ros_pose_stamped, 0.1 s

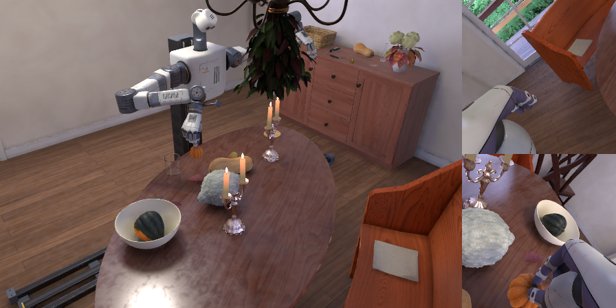R 476 -410 183, 3 1 -100, 50 -87 1, 0, tips 15 38 125, 16 57 126, 7 45 64, -10 42 58, -22 41 52. L 389 490 363, 0 0 -100, -100 0 0, 96, tips 15 12 123, 21 -106 124, 4 -106 125, -13 -107 122, -28 -104 102. Base. Camera 1618 -1339 1045, -60 60 -53, 71 71 0
right_pose: {position: {x: 0.4763, y: -0.4103, z: 0.1829}, orientation: {x: -0.966, y: -0.257, z: -0.017, w: 0.000}}
right_gripper: {position: 0.0000}
right_thumb: {thumb_x: 0.0152, thumb_y: 0.0380, thumb_z: 0.1246}
right_index: {index_x: 0.0160, index_y: 0.0570, index_z: 0.1257}
right_middle: {middle_x: 0.0066, middle_y: 0.0449, middle_z: 0.0643}
right_ring: {ring_x: -0.0097, ring_y: 0.0418, ring_z: 0.0577}
right_little: {little_x: -0.0217, little_y: 0.0411, little_z: 0.0522}
left_pose: {position: {x: 0.3887, y: 0.4905, z: 0.3629}, orientation: {x: 0.707, y: -0.708, z: -0.002, w: 0.001}}
left_gripper: {position: 0.0960}
left_thumb: {thumb_x: 0.0150, thumb_y: 0.0120, thumb_z: 0.1231}
left_index: {index_x: 0.0211, index_y: -0.1056, index_z: 0.1242}
left_middle: {middle_x: 0.0040, middle_y: -0.1062, middle_z: 0.1253}
left_ring: {ring_x: -0.0126, ring_y: -0.1069, ring_z: 0.1215}
left_little: {little_x: -0.0281, little_y: -0.1044, little_z: 0.1022}
base: {forward: 0.0000, left: 0.0000, turn_left: 0.000}

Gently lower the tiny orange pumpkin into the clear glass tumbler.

right_pose: {position: {x: 0.4755, y: -0.4109, z: 0.1833}, orientation: {x: -0.966, y: -0.257, z: -0.016, w: 0.000}}
right_gripper: {position: 0.0001}
right_thumb: {thumb_x: 0.0162, thumb_y: 0.0459, thumb_z: 0.1223}
right_index: {index_x: 0.0171, index_y: 0.0498, index_z: 0.1234}
right_middle: {middle_x: 0.0065, middle_y: 0.0449, middle_z: 0.0642}
right_ring: {ring_x: -0.0098, ring_y: 0.0419, ring_z: 0.0575}
right_little: {little_x: -0.0213, little_y: 0.0407, little_z: 0.0522}
left_pose: {position: {x: 0.3878, y: 0.4899, z: 0.3635}, orientation: {x: 0.707, y: -0.708, z: 0.000, w: 0.000}}
base: {forward: 0.0037, left: 0.0311, turn_left: -0.111}
